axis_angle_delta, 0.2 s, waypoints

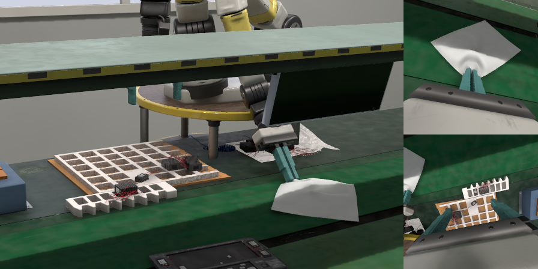R 404 -454 256, 0 0 -100, 0 -100 0, 110. L 488 -88 18, 68 1 -74, 1 -100 0, 6. Camera 1810 -1176 618, -82 50 -28, 51 86 2

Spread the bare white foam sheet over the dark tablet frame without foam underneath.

right position: 0.1 -0.1 0.0; rotation: -0.74 -0.67 -0.05 0.1
left position: 0.0 -0.2 0.0; rotation: 0.21 0.92 0.32 0.9; gripper: 0.7
